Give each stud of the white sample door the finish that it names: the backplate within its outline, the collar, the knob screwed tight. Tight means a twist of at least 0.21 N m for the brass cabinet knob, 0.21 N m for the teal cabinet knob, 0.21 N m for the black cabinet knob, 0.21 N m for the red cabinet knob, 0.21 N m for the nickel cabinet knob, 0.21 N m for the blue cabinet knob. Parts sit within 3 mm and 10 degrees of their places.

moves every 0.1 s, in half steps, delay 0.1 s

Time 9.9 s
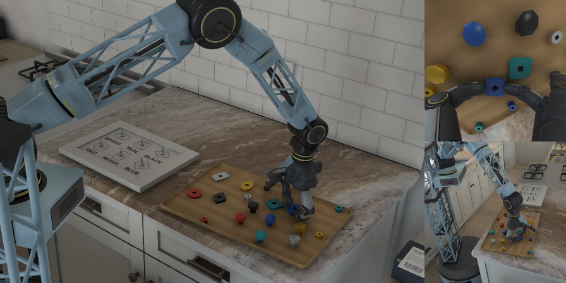C528 R565744608497599510466490593034t500470658i530612667m500527660r470612667e500591559

R501462499
R500464500
R500474500i500495503r500495503
R500484500
Rt500504499i500495503r500495503
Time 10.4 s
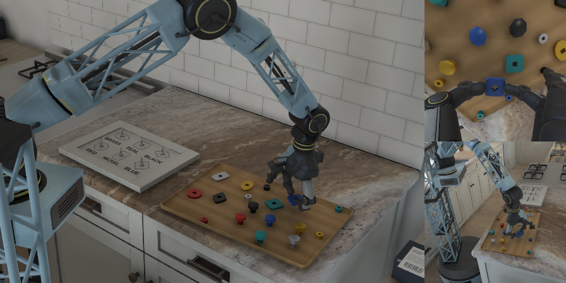C528 R565736608497599510466490593033t500470658i530603672m500527660r470603672e498586558

hold
hold
R490496504t500503499
R479490510i500501499m500496499r500501499
R455482523500502500500i500503498r500503498
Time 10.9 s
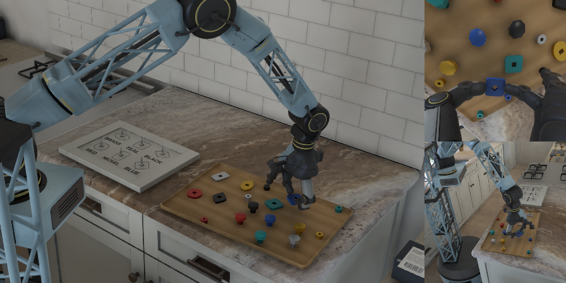C528 R563735608496599510466489593033t500470658i530601674m500527660r470601674e497585558

R433476535500504500500t500502499i500504497r500504497
R407478546497506500500i500505497r500505497
R390484555i500504497r500504497
R383492559497504500500i500504498r500504498
R383496559500506500500m500497499r500503498
